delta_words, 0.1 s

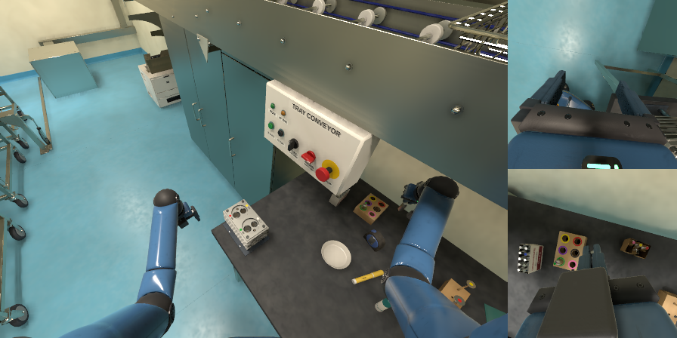R 593 698 493, 24 86 44, 88 0 -47, 7. L -277 812 448, 2 99 15, 81 -11 58, 94. Base. Camera 859, 0 73 68, 100 0 0

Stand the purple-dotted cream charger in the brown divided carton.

R right 37 up 1 near 31 ccw 1 close 7 L right 0 B500500500
